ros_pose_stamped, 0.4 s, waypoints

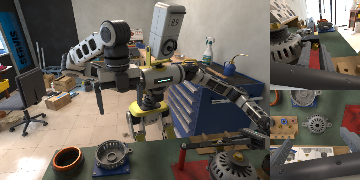R 401 -319 359, 0 0 -100, 0 100 0, 110. L 477 129 122, -22 -98 -2, -91 21 -34, 20. Base. Camera 786 -406 594, -86 30 -42, 34 94 -3
right_pose: {position: {x: 0.4006, y: -0.3194, z: 0.3586}, orientation: {x: 0.000, y: 1.000, z: 0.001, w: 0.000}}
right_gripper: {position: 0.1100}
left_pose: {position: {x: 0.4767, y: 0.1289, z: 0.1220}, orientation: {x: 0.342, y: -0.628, z: 0.526, w: 0.461}}
left_gripper: {position: 0.0198}
base: {forward: 0.0000, left: 0.0000, turn_left: 0.000}

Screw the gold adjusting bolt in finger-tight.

right_pose: {position: {x: 0.4006, y: -0.3195, z: 0.3586}, orientation: {x: 0.000, y: 1.000, z: 0.001, w: 0.000}}
left_pose: {position: {x: 0.4765, y: 0.1290, z: 0.1219}, orientation: {x: 0.366, y: -0.611, z: 0.510, w: 0.482}}
left_gripper: {position: 0.0000}
base: {forward: -0.0002, left: 0.0000, turn_left: 0.000}
